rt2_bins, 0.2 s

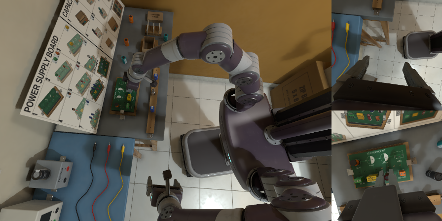R 574 -320 56, 32 -6 -94, -20 -98 0, 15. L 468 125 91, 3 -36 -93, -96 24 -13, 94. Base. Camera 489 63 772, -10 -32 -94, -99 13 6

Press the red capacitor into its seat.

0 128 128 127 128 128 128 255 128 128 128 128 128 128 0 128 128 128
